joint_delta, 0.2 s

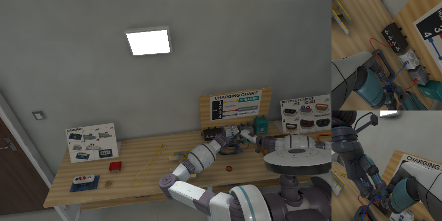R joints 98 51 -87 114 1 -27 84, 779 -23 979, 47 45 -76, 67 38 64, 0, tips 21 46 153, 25 69 155, 9 56 79. L joints 87 43 -64 112 52 -62 145, 773 1 973, 26 -88 -39, -54 -47 70, 14, tips 22 -34 153, 23 -82 155, 9 -55 92. Torso joints 434. Base. Camera -429 481 2186, 82 0 -57, -9 -99 -12

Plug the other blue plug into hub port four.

R500499500500500499500500t503514496i502485495m500500500 L500499500500499500501498t500498500i500503500m500500500
